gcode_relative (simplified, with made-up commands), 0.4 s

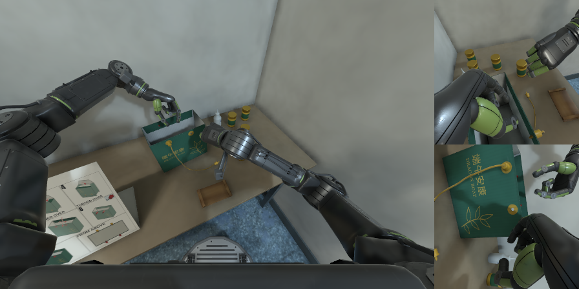R 497 9 964, 58 -17 -80, 43 89 13, 16, tips 17 25 106, 17 69 107, 6 44 74, -10 41 66, -21 39 60. L 537 176 1033, -45 -24 -86, -49 87 1, 14, tips 16 -26 124, 15 -68 125, 6 -44 74, -10 -40 66, -21 -39 59. Base. Head 0 50. Camera 101 1 1411, 64 0 -77, 0 -100 0

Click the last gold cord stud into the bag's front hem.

T1 G91 G1 X1.6 Y-5.5 Z-57.3 A-5.7 B-1.7 C-14.4 S16.5
T2 G91 G1 X14.4 Y-23.2 Z1.9 A-1.8 B3.0 C0.7 S14.7
